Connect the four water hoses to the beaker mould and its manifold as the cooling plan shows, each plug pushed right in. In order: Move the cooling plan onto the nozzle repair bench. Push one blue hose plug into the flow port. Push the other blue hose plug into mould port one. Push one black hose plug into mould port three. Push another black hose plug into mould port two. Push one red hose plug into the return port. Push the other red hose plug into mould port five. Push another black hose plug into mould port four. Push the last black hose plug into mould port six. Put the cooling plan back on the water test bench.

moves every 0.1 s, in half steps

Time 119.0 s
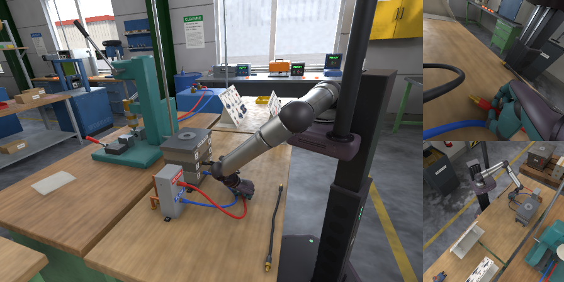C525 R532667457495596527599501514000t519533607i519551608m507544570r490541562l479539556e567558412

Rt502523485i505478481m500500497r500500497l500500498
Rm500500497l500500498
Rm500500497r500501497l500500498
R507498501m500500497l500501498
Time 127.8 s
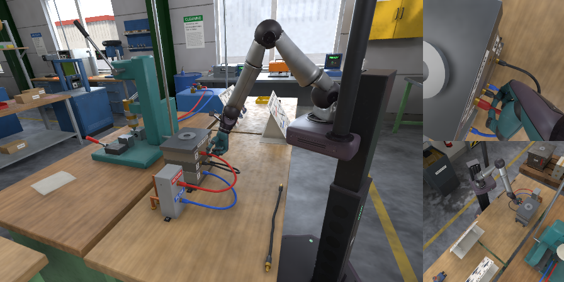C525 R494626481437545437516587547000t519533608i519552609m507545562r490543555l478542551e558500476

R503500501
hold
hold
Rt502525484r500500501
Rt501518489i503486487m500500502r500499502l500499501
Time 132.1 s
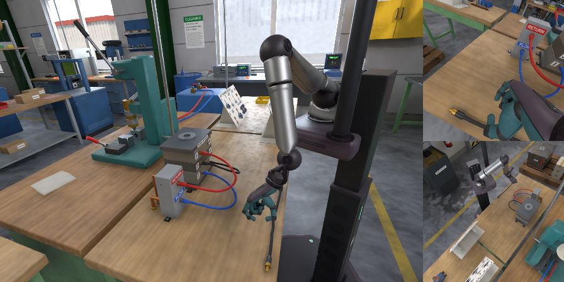C525 R540646391506593463407519533019t517523606i517571608m507543574r490541566l479539559e558515441

R531566397521500530500
R524556426516502521500
R515546456510502515500
R508532477
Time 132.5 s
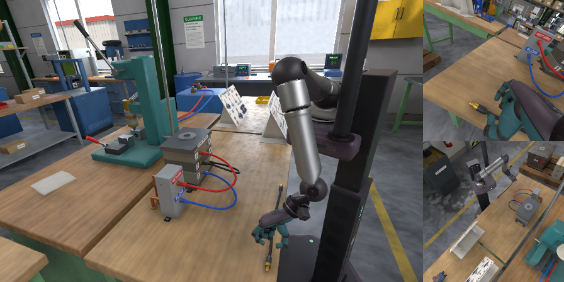C525 R543656376493596473406502534019t517523606i517571608m507543574r490541566l479539559e563529423

R502518492
hold
hold
hold
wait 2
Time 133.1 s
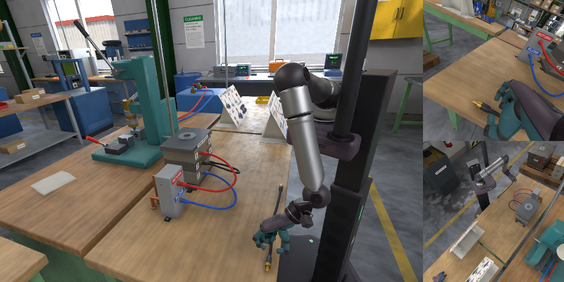C525 R544658375491596473406501534019t517523606i517571608m507543574r490541566l479539559e564532421

hold
hold
R499498503
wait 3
R502516508501502502500t500504500i500495500
R502532512
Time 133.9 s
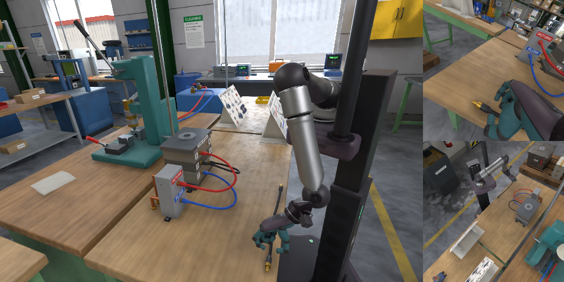C525 R543659375491596473406500534017t517524606i517569608m507543574r490541566l479539559e563532421

R503542514501504502500t500504500i500495500
R501542511i501495500
R501534506t501502500i501495500
R500526504500500500500t501502500i501495500
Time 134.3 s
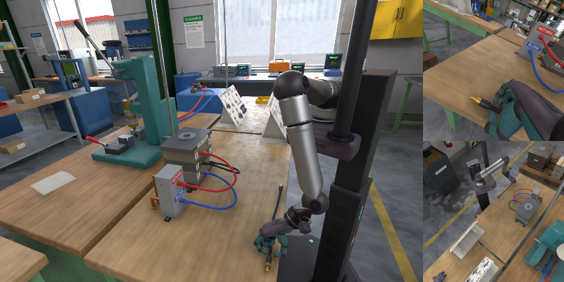C525 R543665377490596474407500536010t517528606i518563608m507543574r490541566l479539559e563538419

Rt500503500i500495500
R499506503t499504500i500495500
Rt500504500i501495500
R501500502t500504500i501495500
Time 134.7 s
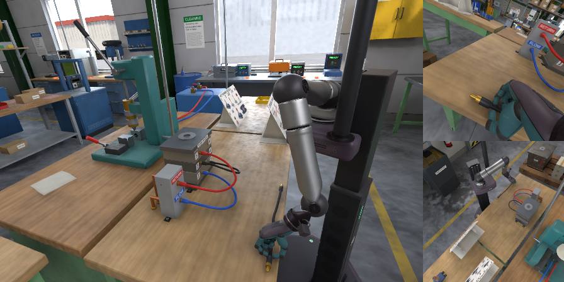C525 R543668377490596474406500535003t517532607i518557608m507543574r490541566l479539559e563540419

Rt500504500i500495500
Rt500502499i500497499
Rt501508496i502492495m500500499r500500499l500500499
Rt502516491i504484489m500500497r500500497l500500497
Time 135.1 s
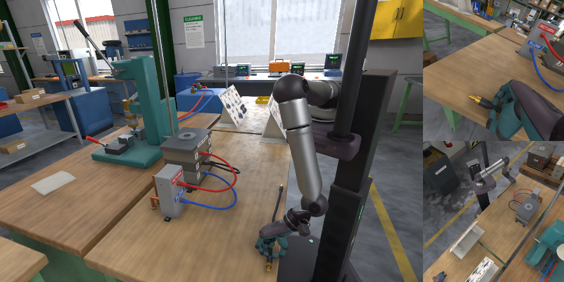C525 R543667377490596474407500535001t517533607i519555609m507543574r490541566l479539559e563539419

Rt502518490i503482488l501500497
Ri503483489m500500497r500500497
Rm500500497r500500497l501501498
Rt502518490m500500497l500500498
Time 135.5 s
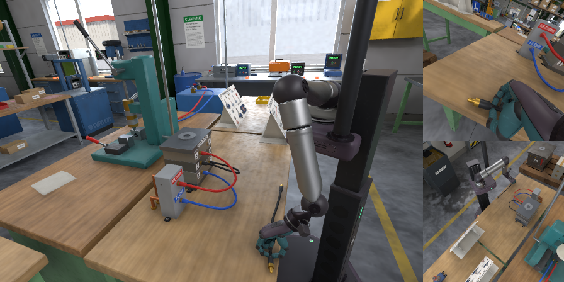C525 R543668377490596474407500535000t518534606i519554608m507543570r490541562l479540556e563540419

R499492503i504482488m500500497r500500497l500500498
R498476505t502519489m500500497l500500498
R492446511496498500500m500500497r500501497l500501498
R485408522492494502500i504481487m500500497l500501498
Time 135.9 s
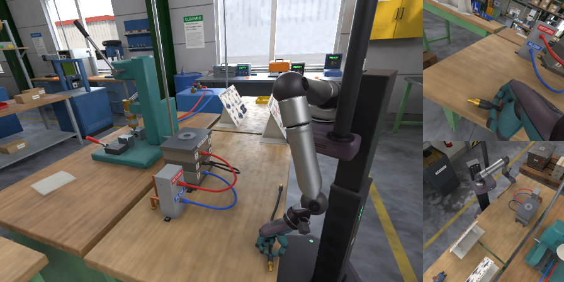C525 R543665377490596474406500535000t518534606i519554608m507543566r490541559l479540553e563537420

R476378536486490503500m500500497r499501498
R470364546483488502500m500501498r499501498l500501499
R468360554483488502500t502520488l500501499e509370597
R466362559482488501500t502521488i504480486m500501499r500501499e520372605
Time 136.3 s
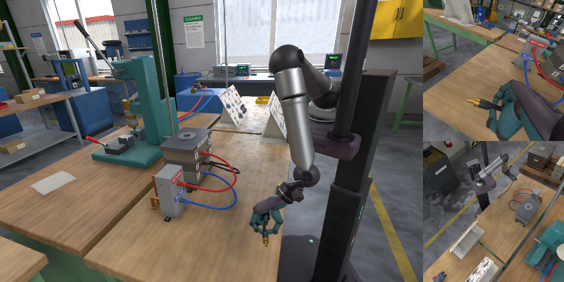C525 R538644383490593465405501530000t518534606i519554608m507544563r490542556l478541551e562517432

R466364564482490501500t503523486i505478484
R467366570482490501500
R469368573481492499500t503523485
R469370578483492498500
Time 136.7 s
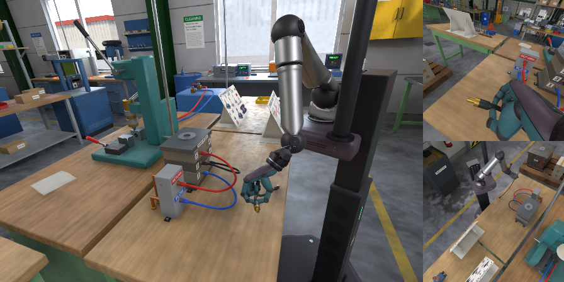C525 R533622394492589455403504524000t518534606i519554608m507545563r490543556l478542551e568497452

R470374584485494497500
R472378588486496496500
R475382593488498495500
R478386598489500492500
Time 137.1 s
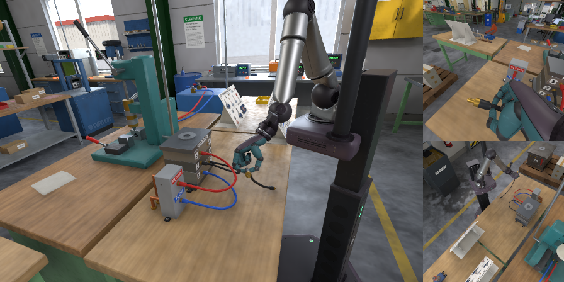C525 R528601407495585448403508521000t518535606i519554608m507545563r490543556l478542551e584482470

R479392604491504491500
R482400607493506490500
R484404611494508489500
R487410616494508489500
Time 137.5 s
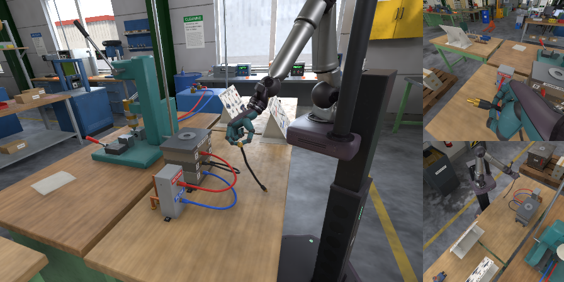C525 R524584424498583444404514523000t518535606i519554608m507545563r490543556l478542551e606474477

R489414624496512488500
R492424634499516485500
R492430638499518482500
R494440642501522481500
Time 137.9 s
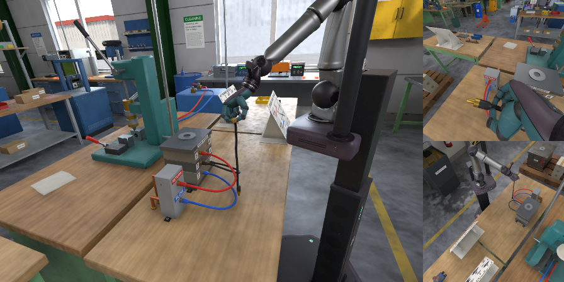C525 R522571445500582442407521530000t517535606i519554608m507545563r490543556l478542551e620473479

R495450643500524479500
R497462647502526478500
R495474648501528477500
R495490648500530475500
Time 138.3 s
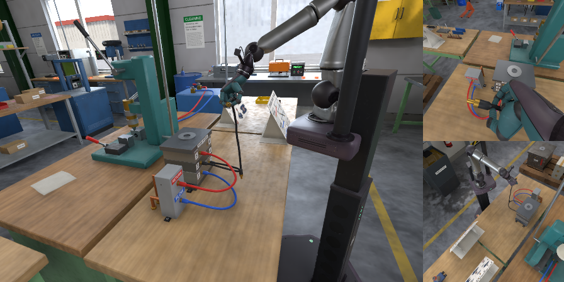C525 R521564468501582442416532543000t517535606i519554608m507545563r490543556l478542551e623473480

R496506645498534471500
R498526640496536471500
R497544633496538471500
R498562624493542470500
